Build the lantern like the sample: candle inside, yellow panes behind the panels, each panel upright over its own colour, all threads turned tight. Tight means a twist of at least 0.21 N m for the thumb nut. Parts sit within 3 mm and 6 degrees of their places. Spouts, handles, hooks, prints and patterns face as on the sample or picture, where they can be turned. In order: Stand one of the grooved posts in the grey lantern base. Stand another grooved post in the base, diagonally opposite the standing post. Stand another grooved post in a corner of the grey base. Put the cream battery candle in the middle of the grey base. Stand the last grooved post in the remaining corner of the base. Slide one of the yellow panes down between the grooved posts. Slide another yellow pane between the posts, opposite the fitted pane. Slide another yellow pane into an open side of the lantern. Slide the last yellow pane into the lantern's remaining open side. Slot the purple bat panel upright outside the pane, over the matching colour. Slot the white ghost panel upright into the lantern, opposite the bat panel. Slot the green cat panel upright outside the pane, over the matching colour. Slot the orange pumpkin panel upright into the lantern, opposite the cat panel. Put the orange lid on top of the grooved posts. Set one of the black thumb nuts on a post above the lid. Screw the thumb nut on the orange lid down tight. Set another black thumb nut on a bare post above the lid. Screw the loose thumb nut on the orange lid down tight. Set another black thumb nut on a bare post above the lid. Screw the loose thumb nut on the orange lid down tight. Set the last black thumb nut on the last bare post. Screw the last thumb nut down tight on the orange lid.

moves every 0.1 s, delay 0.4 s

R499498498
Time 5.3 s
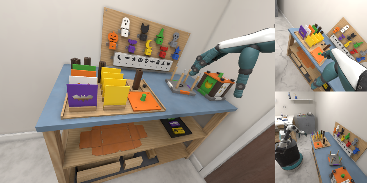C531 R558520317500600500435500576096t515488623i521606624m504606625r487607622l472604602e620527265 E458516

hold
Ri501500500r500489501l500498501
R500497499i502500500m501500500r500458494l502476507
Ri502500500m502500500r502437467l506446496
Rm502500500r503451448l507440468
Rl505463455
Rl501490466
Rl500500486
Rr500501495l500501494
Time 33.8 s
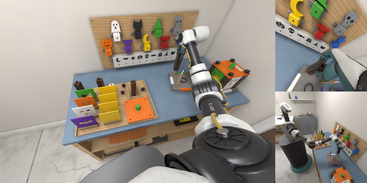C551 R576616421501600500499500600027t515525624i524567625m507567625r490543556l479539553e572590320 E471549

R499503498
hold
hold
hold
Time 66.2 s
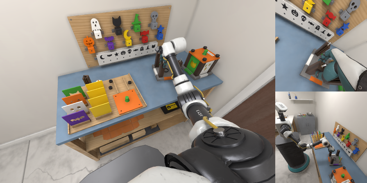C551 R549624417500600499488501599036t515520625i524571626m506572625r490543555l478539553e560601317 E471549

R500496498r500500502
R500490498
R500483499r500500502l500500501
R499476499r500500502l500500501
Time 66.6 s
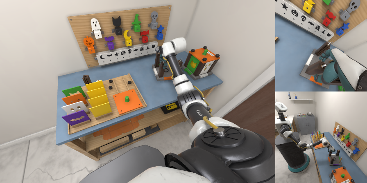C551 R549624417500600499488501599057t515511625i524582626m506583625r490540562l479538557e560601317 E471549

R499473498
R500475498
R500481499
R500488499
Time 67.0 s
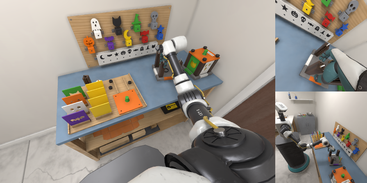C551 R549620417500600499488501599056t515511625i524582626m506583625r490540564l478539559e560599319 E471549

hold
hold
hold
R499498498 B500500505
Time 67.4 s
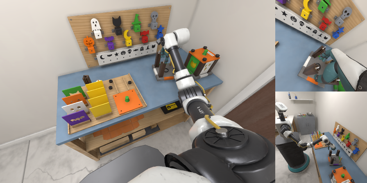C551 R549612417500600499488501599056t515511625i524582626m506583625r490540565l478539559e560596321 E471549

B501500518
B501500536
B501500552
B502500560
B502499558
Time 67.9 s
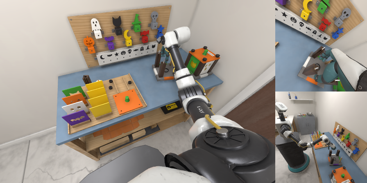C551 R549611417500600499488501599056t515511625i524582626m506583625r490540566l478539559e559596322 E471549

B502499549
B501500535
B501500516
hold
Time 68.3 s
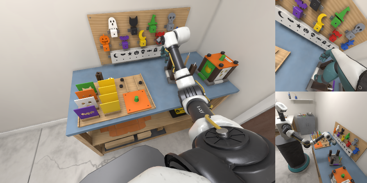C551 R549612417500600499488501599056t515511625i524582626m506583625r490540566l478539559e558596322 E471549

hold
hold
hold
hold
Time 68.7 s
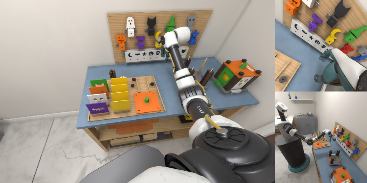C551 R549611417501600499488501599056t515511625i524582626m506583625r490540566l478539559e560596320 E471549

R498487498
R495478497500501500500
R480482494500504500500
R462495489500507500500
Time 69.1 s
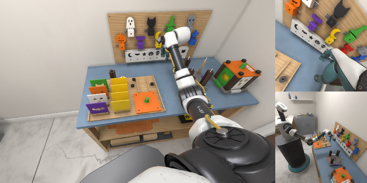C551 R549612417500600499488501599056t515511625i524582626m506583625r490540566l478539559e560596321 E471549

R450506486500508500500
R447511486500509500500
R447514486500509500500
R447514486500509500500
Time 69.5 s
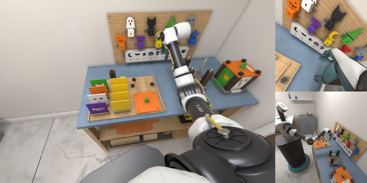C551 R544606416500600499492501600056t515511625i524582626m506583625r490540566l478539559e553597322 E471549

R448514486500509499500
R448513486500509499500
R447513486500509500500
R447514486500509500500
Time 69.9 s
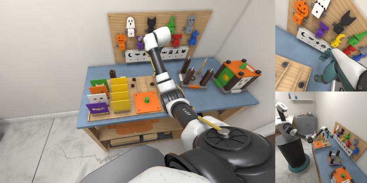C551 R522612410500600499505501600056t515511625i524582626m506583625r490540566l478539559e533604318 E471549

R448514486501509500500
R449514486501509500500
R455513487501508500500
R464512490500507500500
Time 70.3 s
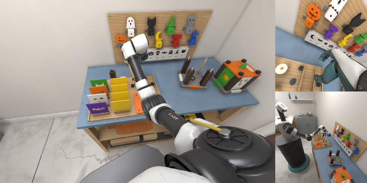C551 R500618405500600499518501598056t515511625i524582626m506583625r490540566l478539559e513605312 E471549

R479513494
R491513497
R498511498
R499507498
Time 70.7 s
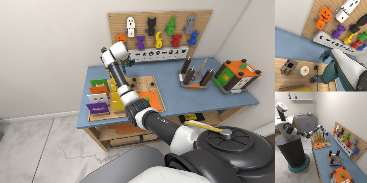C551 R481624400501600500530500595056t515511625i524582626m506583625r490540566l478539559e500603306 E471549

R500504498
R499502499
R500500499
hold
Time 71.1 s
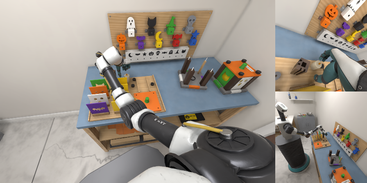C551 R477630399500600500532500595056t515511625i524582626m506583625r490540566l478539559e499604305 E471549

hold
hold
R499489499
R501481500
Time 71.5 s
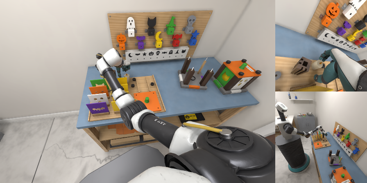C551 R477631399500600500532500595056t515511625i524582626m506583625r490540566l478539559e499604305 E471549

R507480507501501500500
R515487514
R517497516
R514506513
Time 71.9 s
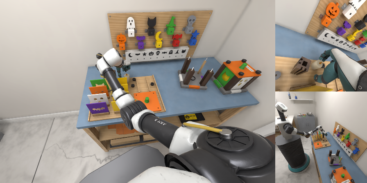C551 R477629399500600500532500595056t515511625i524582626m506583625r490540566l478539559e499603305 E471549

R508510506
R502509501
R499507498
R499504498
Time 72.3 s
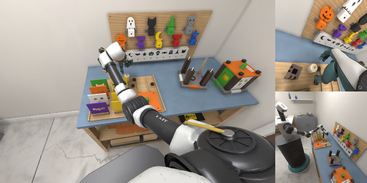C551 R482626405500600500533500594056t515511625i524582626m506583625r490540566l478539559e503601310 E471549

R500503498
R500502499
hold
hold
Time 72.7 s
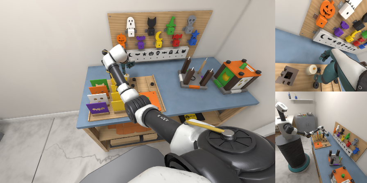C551 R484630406500600500533500594056t515511625i524582626m506583625r490540566l478539559e503602310 E471549

hold
R499505498
R499513498
R499518498
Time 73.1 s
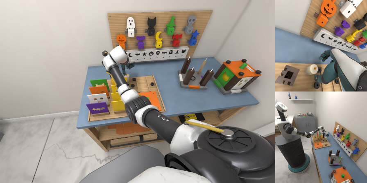C551 R484631406500600500533500594056t515511625i524582626m506583625r490540566l478539559e504602310 E471549

R499517499500500501500
R500517499
R500516499
R500515498
R500513498
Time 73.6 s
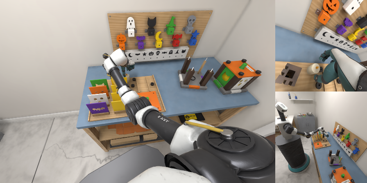C551 R483637406500600500533500594056t515511625i524582626m506583625r490540566l478539559e504603309 E471549

R500508499
hold
hold
hold
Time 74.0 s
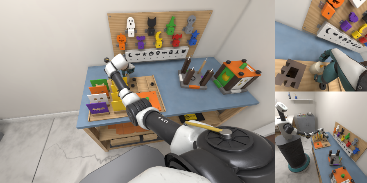C551 R483645406499600500533500594056t515511625i524582626m506583625r490540566l478539559e505605308 E471549

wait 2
Rt500505500i500495500m500495500
hold
Rt500505500i500495500m500495500
Rt500504500i500494500m500495500
Rt500504500i500494500m500495500
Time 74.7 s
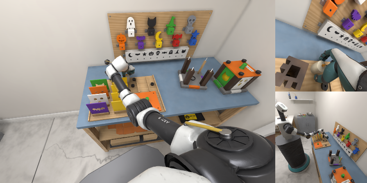C551 R483646406499600500533500594056t515511625i524582626m506583625r490540566l478539559e505605308 E471549

Rt500504500i500494500m500495500
Rt500505500i500494500m500495500
Rt500505500i500494500m500495500
Rt500500499i500499500m500495500
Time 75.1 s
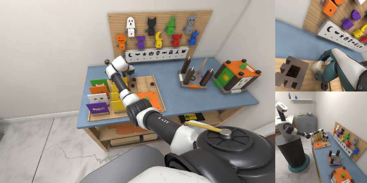C551 R483646406499600500533500594042t515517625i524574626m506575625r490540566l478539559e505605308 E471549

Rt500504499i499496499m500499499
Rt501512498i499493498m500497498r500500499l501501499
Rt502519497i499491498m500495498r500500497l501501497
Rm500494498
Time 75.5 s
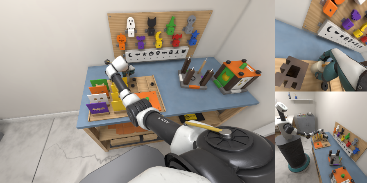C551 R483646406499600500533500594035t515519625i524569626m506570626r490540566l478539559e505605308 E471549

Rr500500497l501500497
Ri499490497m499493498r500500497
Rl500500498
Rr500500497l500500498
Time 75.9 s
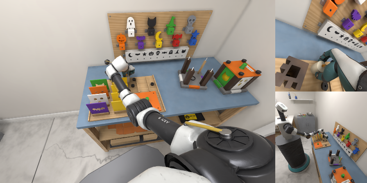C551 R483646406499600500533500594033t515521625i524569626m506569625r490540564l479540557e505605308 E471549

R500492498
R501482498t502517496i498490498r499501497l500501498
R510474499
R525473500500501500500
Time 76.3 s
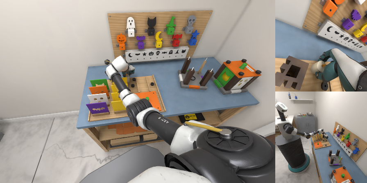C551 R483646406499600500533500594033t515521625i525569626m506569625r491540560l479540554e505605308 E471549

R540476501500503499500t501518496i498489497r500501499l500501499
R549480501500503500500
R552483501500503500500r500501499l500501499
R554484501500504500500r500501499
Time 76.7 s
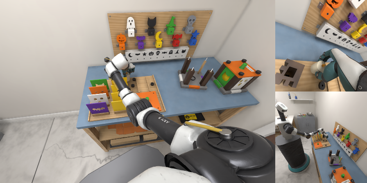C551 R486639406499600500533500594033t515521625i524569626m506569625r490541557l479541552e508605309 E471549

R553483502500504500500
R553483502500503500500
R552484501500503499500
R553484501500504499500
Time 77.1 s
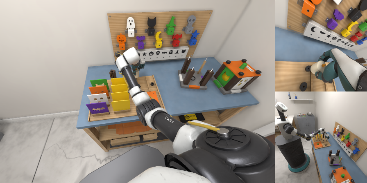C551 R506632407499600500537500593033t515521625i524569626m506569625r490542556l478542551e520609311 E471549

R552484501500504500500
R553483501500503500500
R552483501500503500500
R552483501500504500500
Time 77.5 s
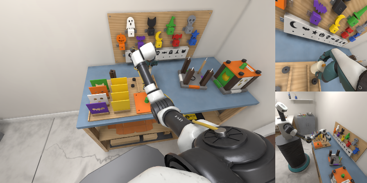C551 R529626408500600500542500591033t515521625i524569626m506569625r490542556l478542551e537609314 E471549

R552483501500504500500
R553484501500504500500
R553484501500503500500
R553483501500503500500
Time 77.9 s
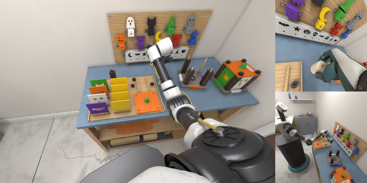C551 R551620409499600500546500589033t515521625i524569626m506569625r490542556l478542551e555605315 E471549

R553483501500503500500
R553483501500504501500
R553483501501504501500
R552483501501503500500
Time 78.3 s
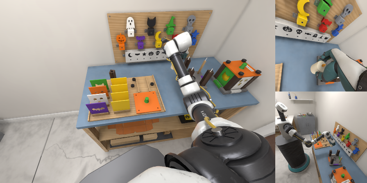C551 R573614410499600500551501586033t515521625i524569626m506569625r490542556l478542551e572596315 E471549

R547485501501503500500
R540488501500503500500
R528496500
R514505499
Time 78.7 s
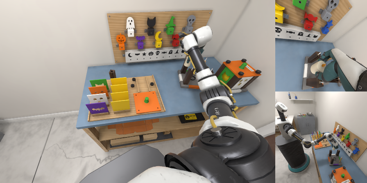C551 R595608411498600500555501583033t515521625i524569626m506569625r490542556l478542551e583586314 E471549

R505509498
R501508498
R499504498501501500500
R498502498
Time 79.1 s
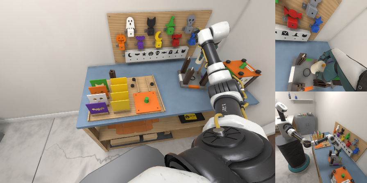C551 R610606412497600500558502582033t515521625i524569626m506569625r490542556l478542551e585582315 E471549

R499500498
hold
hold
hold
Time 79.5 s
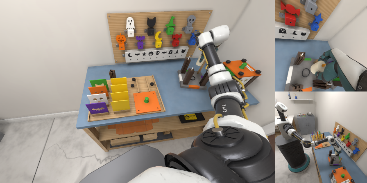C551 R611609412498600500558501581033t515521625i524569626m506569625r490542556l478542551e586583314 E471549

R500508497
R500521496
R501534496
R501541497
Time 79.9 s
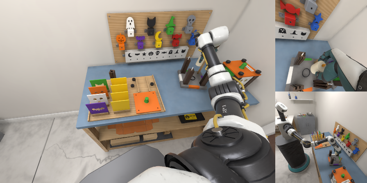C551 R611610412498600500558501581033t515521625i524569626m506569625r490542556l478542551e586583314 E471549

R500540497
R498535498
R499524498
R499517498
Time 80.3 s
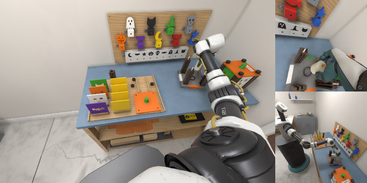C551 R611623412498600500558501581033t515521625i524569626m506569625r490542556l478542551e586587312 E471549

R499509498
R499506498
R500502498
R499501498
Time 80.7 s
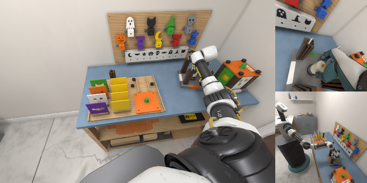C551 R611635412498600500558501581033t515521625i524569626m506569625r490542556l478542551e583592311 E471549

hold
hold
hold
hold
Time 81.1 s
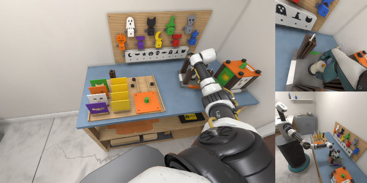C551 R611638412498600500558501581033t515521625i524569626m506569625r490542556l478542551e582593311 E471549

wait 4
R500500498t500518495m501493498r500501500
R500502498
R499503498
R499501499t502516497i499490498m500495499
R499501499t502513498i499492498m500496499
R499501498
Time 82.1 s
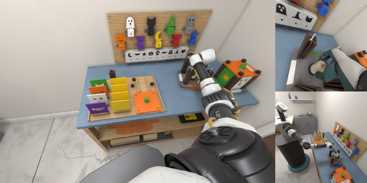C551 R611638412498600500558501581033t514521624i524569626m506569625r490543556l478542551e582593311 E471549

R499502497t503513498
R500503498
R499503498
hold
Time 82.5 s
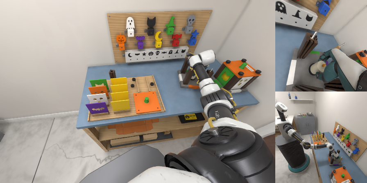C551 R611640412498600500558501581033t513521624i524569626m506570625r490543556l478542551e581593312 E471549

hold
hold
Rt501507499i499496499m500498499
Rt500501500i500499500m500499500
